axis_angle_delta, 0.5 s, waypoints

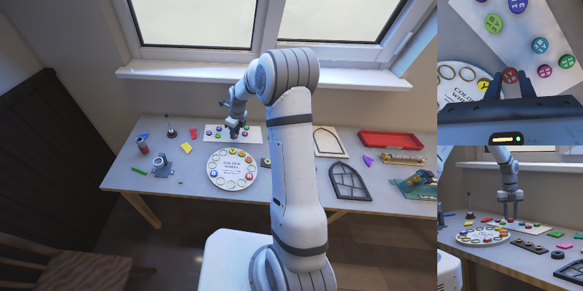R 607 166 822, -1 0 -100, 86 -51 -1, 31. Camera 1 161 1442, 64 9 -76, 14 -99 0

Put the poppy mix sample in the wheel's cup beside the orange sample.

position: -10.1 -5.9 1.9; rotation: -0.01 0.00 -1.00 49.7; gripper: 2.7
